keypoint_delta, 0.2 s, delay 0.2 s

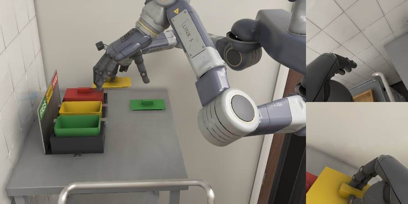R -155 588 1251, -30 95 10, -7 -12 99, 11, tips 15 32 124, 23 58 126, 7 58 125, -10 43 56, -22 42 51. L -68 364 755, 0 100 0, 98 0 20, 96, tips 15 12 123, 21 -106 124, 4 -106 125, -13 -107 122, -28 -104 102. Base. Camera 754, 1 49 87, 100 -2 0

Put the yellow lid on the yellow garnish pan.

R441492426497498511499501489t502515495i499492497m499495498r500500500l501500501 L500501500500500500500499500 B500500500
